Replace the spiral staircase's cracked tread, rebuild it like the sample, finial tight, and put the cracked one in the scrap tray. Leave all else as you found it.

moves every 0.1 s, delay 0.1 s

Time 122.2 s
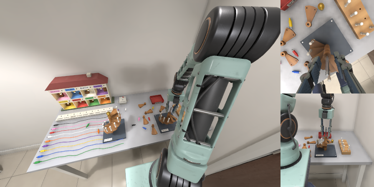C542 R554640361500600499599500487036e539509300

R500511500
R500510500
R500506500
R501502500501500500500
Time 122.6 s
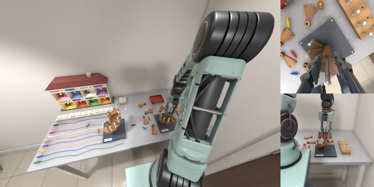C542 R554645360500600499599500487036e540510302

hold
hold
hold
R499500500500500500464
hold
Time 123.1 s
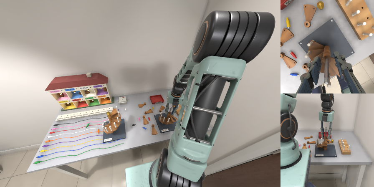C542 R554645360500600500599500487036e540510302

hold
hold
hold
hold
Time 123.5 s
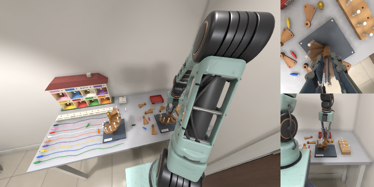C542 R554645360500600500599500487020e540510302

hold
hold
R501491500
R501481500
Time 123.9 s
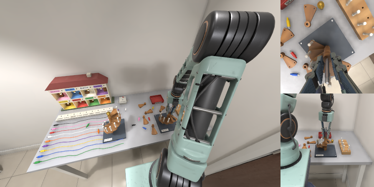C542 R554644360500600500599500487020e540510302

R501474500
R501471500
R500469500
R500469500
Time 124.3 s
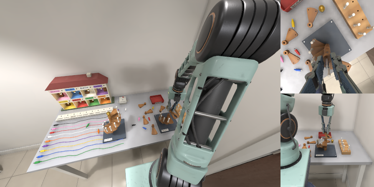C542 R554633360500600500599501487020e538507296

R501470500
R501469501499499500500
R501467503499493500500
R501467507500488500500
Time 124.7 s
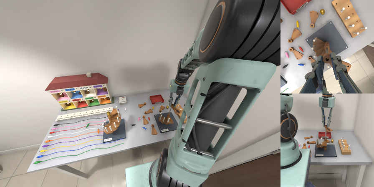C542 R554619361500600500599500489020e535504289

R505476516500486500500
R508488525500485500500
R510505532500483500500
R510517534500482500500
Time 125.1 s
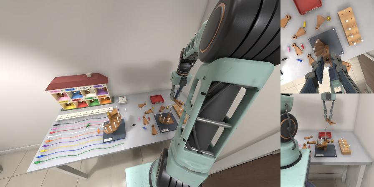C542 R557611369499600500599501511020e536505290

R509525532500482500500
R509528530501482500500e518518530
R509530529501482500500
R508531528501482500500
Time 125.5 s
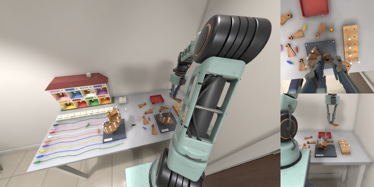C542 R561622383499600499593501538020e543512305

R507532526501482500500
R507533525501482500500
R507534524501482500500
R507534524501482500500
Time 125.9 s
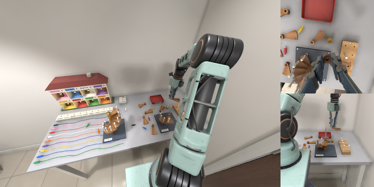C542 R564636394499600499579502561020e549522317

R507534523501482500500
R506535521501482500500
R505536520501482500500
R506536520501482499500
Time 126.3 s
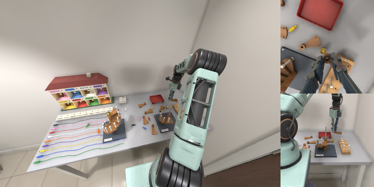C542 R566651404499600499559502581020e555535328

R506535519501483499500
R505534517501484500500
R504528513501487500500
R503519509501491500500
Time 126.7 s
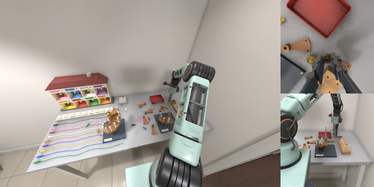C542 R568666411499600499537502593020e558549336

R501509504501495500500
R500503501
hold
hold
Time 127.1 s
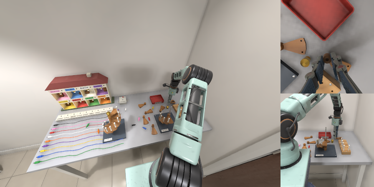C542 R569670413499600500531501595020e560554339

R500504500
R500507500
R500509500501500501500
R500508500
